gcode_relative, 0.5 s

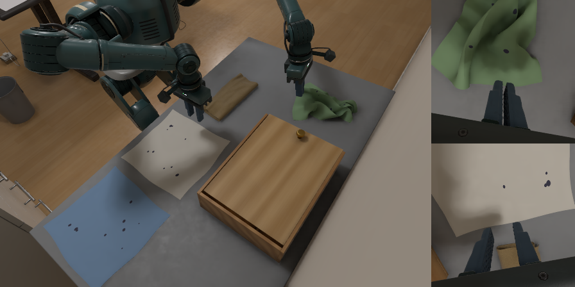R 407 -183 86, -1 1 -100, -100 2 1, 28. L 613 109 61, 19 1 -98, 16 -99 2, 4. Base. Camera 851 -591 739, -40 44 -80, 79 61 -6

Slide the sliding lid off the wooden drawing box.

T2 G91 G1 X5.4 Y-5.6 Z-36.2 A0.0 B0.3 C0.0 S7.1
